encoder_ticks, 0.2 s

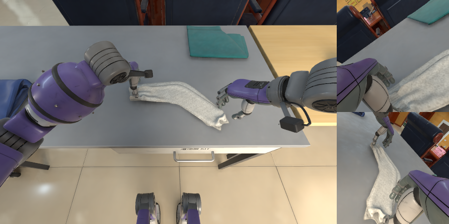R joints 133 81 -117 141 -121 44 -149, 392 -186 832, 0 1 -100, 77 64 1, 37, tips 15 21 124, 21 72 125, 4 73 125, -12 72 121. L joints 72 36 -48 121 23 -95 59, 515 120 799, 0 0 -100, -100 -7 0, 59, tips 15 -10 125, 21 -83 125, 4 -84 125, -12 -84 122. Torso joints 327. Base. Head 0 60. Camera 180 0 1190, 50 0 -87, 0 -100 0
3563,2970,717,3651,675,2550,348,37,15,21,124,21,72,125,4,73,125,-12,72,121,2866,2457,1497,3423,2310,964,2716,59,15,-10,125,21,-83,125,4,-84,125,-12,-84,122,327,0,0,2048,2047,2732

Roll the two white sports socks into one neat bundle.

3595,2971,737,3652,740,2584,320,37,15,20,124,21,73,125,4,73,125,-12,72,121,2900,2451,1515,3441,2344,918,2712,58,15,-10,125,21,-84,126,4,-84,125,-12,-83,121,328,0,0,2048,2047,2730
